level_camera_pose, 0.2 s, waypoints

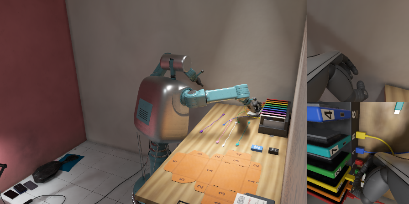R 800 719 1797, 92 0 39, 0 100 0, 0, tips 18 41 106, 20 50 107, 7 45 64. L 390 615 2064, 61 79 8, 13 0 -99, 10, tips 17 -29 106, 17 -65 108, 6 -43 74. Base. Camera 804, -2 34 94, 100 5 0
R700680699592500539500600500000t500500500i500500500m500500500 L598654766561579508513500401010t500500500i500500500m500500500 B500500500

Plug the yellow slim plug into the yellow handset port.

Rt500494501i499510501m500499509 L598654766561579509514500401011i500500501
